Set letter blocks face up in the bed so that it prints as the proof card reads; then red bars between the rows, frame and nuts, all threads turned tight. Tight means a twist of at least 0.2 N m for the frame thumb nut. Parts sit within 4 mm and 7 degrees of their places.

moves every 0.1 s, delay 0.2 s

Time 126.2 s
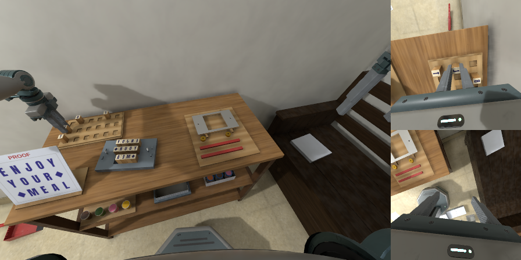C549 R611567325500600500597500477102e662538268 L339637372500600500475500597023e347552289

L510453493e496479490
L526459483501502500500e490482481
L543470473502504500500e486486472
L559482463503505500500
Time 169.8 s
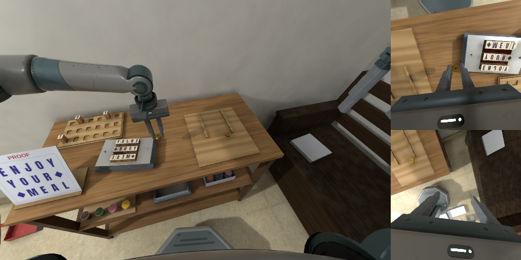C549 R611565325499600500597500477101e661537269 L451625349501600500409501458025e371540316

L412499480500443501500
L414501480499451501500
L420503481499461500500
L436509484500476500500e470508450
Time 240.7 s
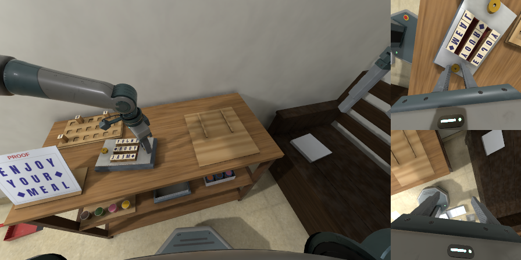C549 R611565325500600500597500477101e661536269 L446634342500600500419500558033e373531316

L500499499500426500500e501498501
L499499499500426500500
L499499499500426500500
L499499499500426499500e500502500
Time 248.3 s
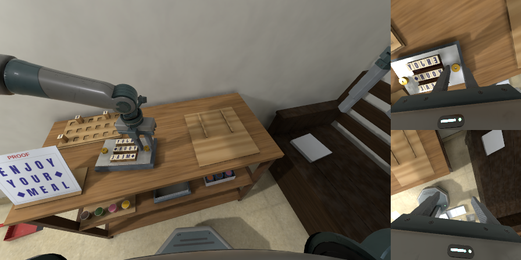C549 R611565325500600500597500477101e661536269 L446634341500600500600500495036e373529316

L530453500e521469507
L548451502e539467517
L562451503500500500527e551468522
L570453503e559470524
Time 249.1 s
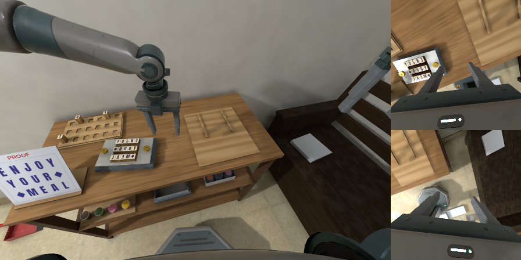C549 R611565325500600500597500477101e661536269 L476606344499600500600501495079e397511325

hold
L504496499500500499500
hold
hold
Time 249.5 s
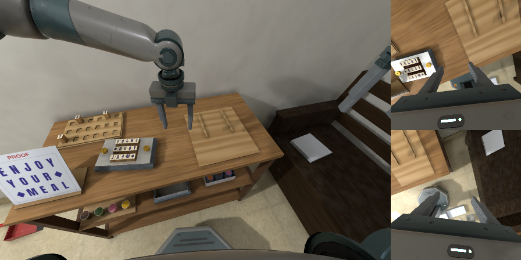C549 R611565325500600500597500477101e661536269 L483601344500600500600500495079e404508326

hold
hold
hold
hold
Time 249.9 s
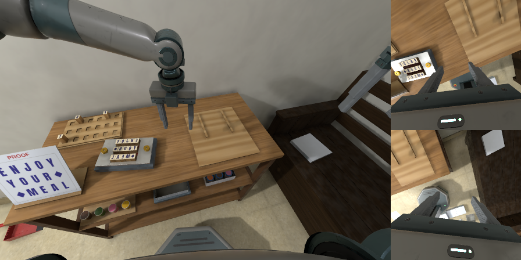C549 R611565325500600500597500477101e661536269 L483601344500600500600500495079e403508326

hold
hold
hold
hold
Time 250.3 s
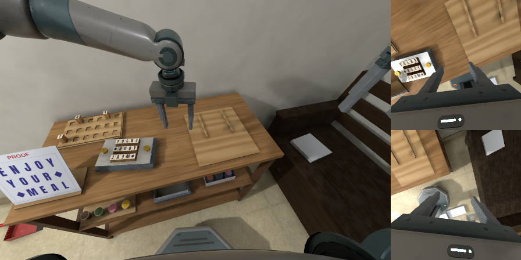C549 R611565325500600500597500477101e661536269 L483601344500600500600500495079e403508326

done
